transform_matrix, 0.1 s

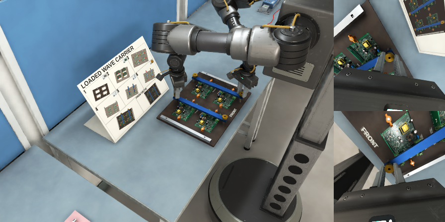R 225 -41 65, -1 0 -100, 89 -45 -1, 24. L 495 111 66, 0 0 -100, 65 -76 0, 24. Base. Camera 19 1041 1049, 34 -60 -73, -87 -49 -1
right matrix: 0.447 0.895 -0.005 0.225 0.895 -0.447 0.001 -0.041 -0.001 -0.005 -1.000 0.065; gripper: 0.024
left matrix: 0.758 0.652 -0.004 0.495 0.652 -0.758 -0.001 0.111 -0.004 -0.002 -1.000 0.066; gripper: 0.024
base: 0.000 0.000 0.000

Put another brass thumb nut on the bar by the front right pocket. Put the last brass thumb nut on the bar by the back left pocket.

right matrix: 0.839 0.544 -0.004 0.226 0.544 -0.839 0.004 -0.041 -0.001 -0.005 -1.000 0.065; gripper: 0.000
left matrix: 0.984 0.177 -0.005 0.495 0.177 -0.984 0.001 0.111 -0.004 -0.002 -1.000 0.063; gripper: 0.000
